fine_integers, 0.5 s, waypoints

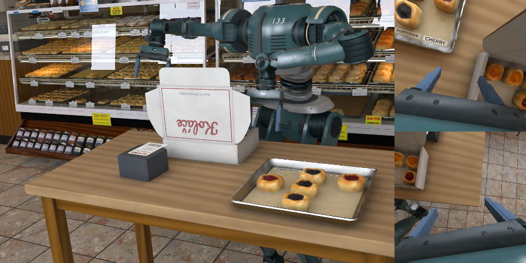R 375 -394 237, 42 10 -90, 62 -76 20, 110. L 355 169 114, 24 9 -97, 36 -93 1, 86. Base. Camera 1472 1105 559, -63 -72 -29, -73 68 -8
37508,-39443,23696,28190,10655,6769,11000,35541,16920,11359,-30243,-5653,-4001,8584,0,0,0

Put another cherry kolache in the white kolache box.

37512,-39447,23722,28187,10649,6759,11000,41418,26379,10316,-30061,-6016,-3929,8584,-14,-20,0
